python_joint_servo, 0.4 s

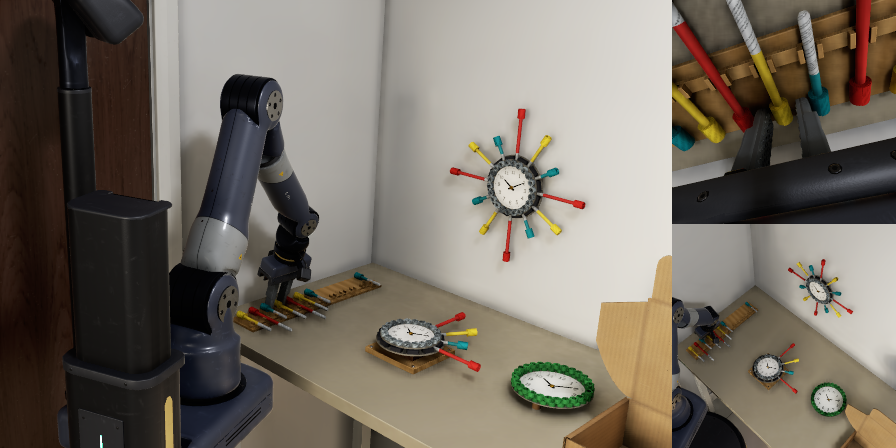R joints 2 33 107 28 37 88, 454 49 821, 12 28 -95, -92 38 0, 25. Torso joints 432. Camera -1163 -767 1607, 88 37 -31, 40 -92 4
arm.servo_j([0.039, 0.575, 1.863, 0.493, 0.653, 1.535])
arm.gripper.move(0.025)
torso.move(0.432)

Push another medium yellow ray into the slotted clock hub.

arm.servo_j([0.039, 0.576, 1.863, 0.493, 0.652, 1.535])
arm.gripper.move(0.010)
